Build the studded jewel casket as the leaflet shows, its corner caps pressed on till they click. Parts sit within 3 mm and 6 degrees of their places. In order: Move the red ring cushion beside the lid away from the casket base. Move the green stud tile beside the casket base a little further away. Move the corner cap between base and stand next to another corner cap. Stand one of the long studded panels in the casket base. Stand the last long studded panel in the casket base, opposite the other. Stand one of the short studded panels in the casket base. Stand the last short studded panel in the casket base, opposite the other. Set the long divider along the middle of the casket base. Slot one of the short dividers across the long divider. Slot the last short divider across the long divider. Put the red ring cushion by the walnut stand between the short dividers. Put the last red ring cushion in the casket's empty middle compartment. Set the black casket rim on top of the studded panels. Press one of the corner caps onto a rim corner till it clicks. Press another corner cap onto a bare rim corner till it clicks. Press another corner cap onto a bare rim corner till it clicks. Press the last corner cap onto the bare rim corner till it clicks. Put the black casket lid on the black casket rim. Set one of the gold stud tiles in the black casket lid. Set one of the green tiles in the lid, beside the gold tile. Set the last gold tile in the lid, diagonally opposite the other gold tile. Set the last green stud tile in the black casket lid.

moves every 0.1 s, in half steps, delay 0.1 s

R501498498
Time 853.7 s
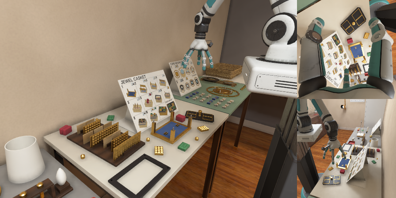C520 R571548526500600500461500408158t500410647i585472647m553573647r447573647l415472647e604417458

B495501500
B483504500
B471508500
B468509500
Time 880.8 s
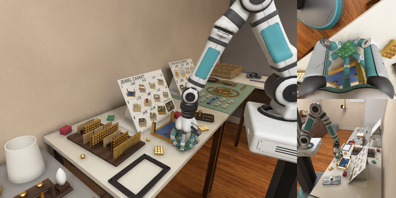C520 R545626436500600500419500559037t500472646i531491647m514522646r486522646l469491647e587471427

R517454477500486500500
R525448459500472500500
R504462447500450500500
R474486447498436499500
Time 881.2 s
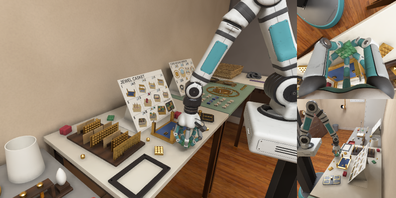C520 R548618430500600500411500546037t500472647i531490647m514521646r486521646l469491647e597466422

R455522466498444499500
R452546487498462499500m496486494r504488495l520504492
R470548500500482500500
R490534501
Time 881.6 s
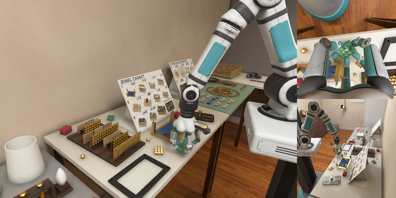C520 R539624423501600500401501512037t500472647i531490647m515521646r486521646l469491647e585472420

R502516501499500502500
hold
Rr503488495
hold
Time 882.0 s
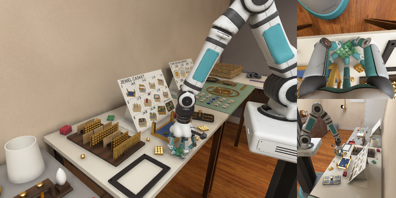C520 R538627423500600500401500511037t500472647i531490647m515521646r486521646l469491647e583473421

Rt500509496i484503494m497490496r503491496l515503494
Rt500503499i495501499m499497499r501497499l505501499
Rt500499500i501500500m501500500r500501500l499500500
hold
R504500502m501500500r499500500
Rt500500499i500500499m501501500r499500500l499500500
Rt500497500i502499500m502502500r498502500l497499500
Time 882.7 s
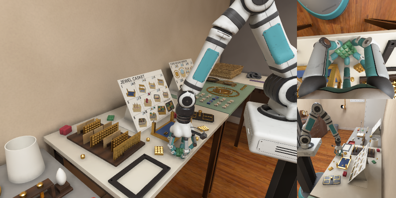C520 R538627423500600500401500511042t500469647i534490648m516523647r485523646l467490648e583473421

Rt500493499i505498499m506507499r494507499l494497499
Rt500491500i508497499m507509500r491510500l490496499
Rt500492500i508497499m507509500
Ri504498500l497499500
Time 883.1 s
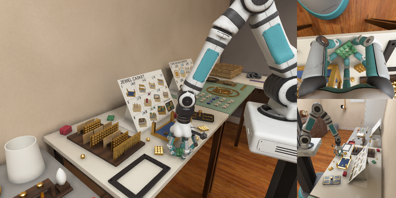C520 R538627424500600500401500511059t500462646i539488647m521530646r479530646l460488647e583473421

Ri499500500l501500500
Rt500499500
hold
hold
R502484501
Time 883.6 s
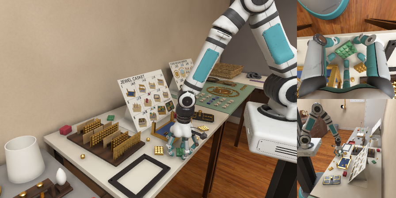C520 R538627424500600500401500511067t500458647i540487647m524534647r476533646l460487647e583473421

R500464500
R498434504500502500500
R490412510500506500500
R465404526500514500500
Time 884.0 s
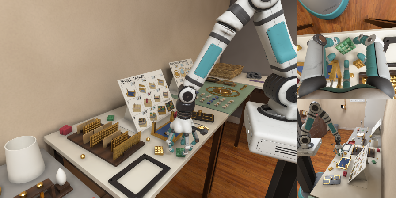C520 R538617424500600500401500512068t500458647i540487647m525534647r476534646l460487647e594467420

R438414542500522500500t500502500i498501500m499499500r501499500l502500500
R415442556500530500500t500505500i495502500m497496500r503496500l505501500
R403472565500536500500t500508500i492503500m495493500r505493500l508503500
R398500570500540500500t500510500i490503500m494491500r506492500l510503500
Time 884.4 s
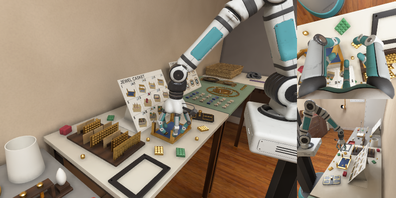C520 R523602433500600500405500530062t500462647i537488647m523532647r477531646l463488647e593468424

R403518568500538500500t500511500i489503500m493491500r506491500l511504500
R426542553502528501500t500511500i489503500m493491500r506491500l511504500
R452562533502518501500t500503499i495502498m497496498r503496498l505502498
R478558515501510503500t500501500i499500500m500499500r500499500l501500500
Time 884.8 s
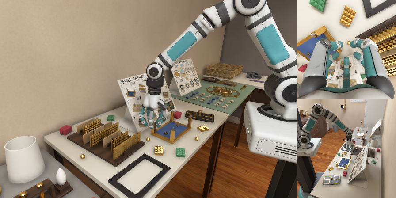C520 R505608446501600500415501552036t500475647i525492647m515522647r484521647l475492647e577479430

R494542506t500502500i498501500m499498500r501499500l502501500
R504518502t500502499i497501499m499498499r501498499l503501499
R504506500t500506497i491503496m494492496r506493496l509503496
Rt500501501i499500501m499499501r501499501l501500501
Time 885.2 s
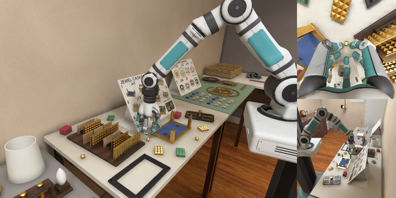C520 R503616447500600500416500555032t500476646i522493646m514519646r486519645l478493646e574481431

Rt500500501i499500500m500499500r500500501l501500500
Rt500497501i503499502m502503502r498503502l497499502
Rt500501500i501500500m500501500r500501500l499500500
Rt500500501i501500501m500501501r500500501l499500501
Rm500500501
hold
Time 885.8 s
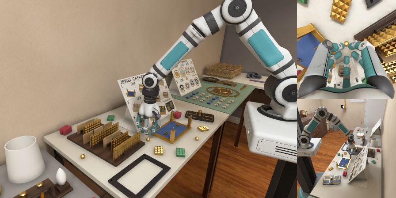C520 R503616447500600500416500554030t500477647i521493647m513519647r487519647l479493647e573482431

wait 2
R502508501
R504520502
R504536502
R502544501
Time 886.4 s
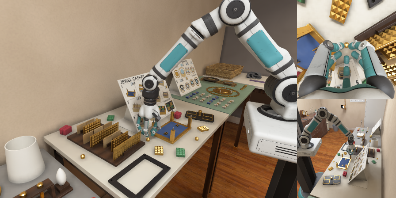C520 R503622447500600500416500554030t500477647i521493647m513518647r487519647l479493647e571484431

R502540501
R502526501
R504512502
hold
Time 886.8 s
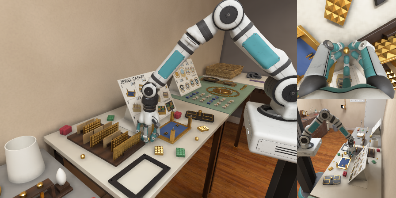C520 R503627447500600500416500554030t500477647i521493647m513518647r487519647l479493647e568487432

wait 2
Rt500505500i497501500m498497500r502497500l503501500
Rt500506500i495501500m497495500r503496500l505501500
Rt500506500i495502500m497495500r503495500l505501500
Rt500506500i495502500m497495500r503495500l505501500
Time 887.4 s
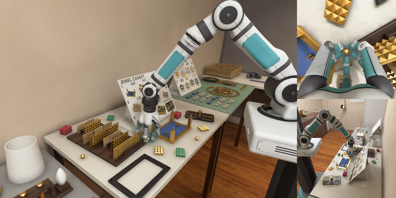C520 R503627447500600500416500554020t500483647i517494647m511515647r489515647l482494647e568487432

Rt500506500i495502500m496495500r503495500l505502500
Ri495502500m496495500r504495500l505502500
Rt500501499i499500499m499499499r501499499l505502500
Rt500508496i492502496m494492495r505493495l507502496
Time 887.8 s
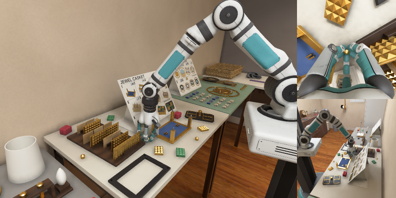C520 R503627447500600500416500554015t500485649i515495648m509513649r491513648l486495648e568487432

Rt500516491i482506488m488484487r511484488l517506488
Rt500522487i473509481m483476480r517477481l525508481
Rt500522486i472509480m482475478r518476479l526509480
Ri473508480
